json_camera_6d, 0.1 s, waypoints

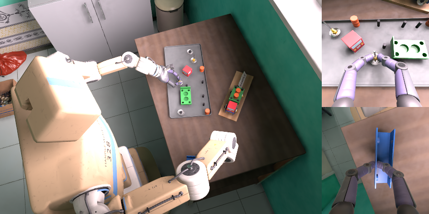R 194 258 1203, -21 42 89, 8 -90 44, 0, tips 0 -6 145, 0 7 146. L 93 -137 1424, 73 24 63, 9 90 -44, 7, tips 0 12 146, 0 -12 147. Base. Camera 1257, -6 -43 -90
{"right": {"position": [0.194, 0.258, 1.203], "rotation": [-0.976, -0.157, -0.152, 0.076, -0.896, 0.437], "gripper": 0.000, "thumb": [0.000, -0.006, 0.145], "index": [0.000, 0.007, 0.146]}, "left": {"position": [0.093, -0.137, 1.424], "rotation": [0.673, -0.376, -0.637, 0.086, 0.895, -0.438], "gripper": 0.007, "thumb": [0.000, 0.012, 0.146], "index": [0.000, -0.012, 0.147]}, "base": [0.000, 0.000, 0.000]}

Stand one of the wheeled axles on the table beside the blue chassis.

{"right": {"position": [0.195, 0.259, 1.203], "rotation": [-0.976, -0.163, -0.148, 0.083, -0.896, 0.437], "gripper": 0.000, "thumb": [0.000, 0.016, 0.132], "index": [0.000, -0.024, 0.126]}, "left": {"position": [0.093, -0.136, 1.423], "rotation": [0.676, -0.375, -0.634, 0.088, 0.895, -0.436], "gripper": 0.000, "thumb": [0.000, 0.007, 0.145], "index": [0.000, -0.006, 0.145]}, "base": [0.000, 0.000, 0.001]}
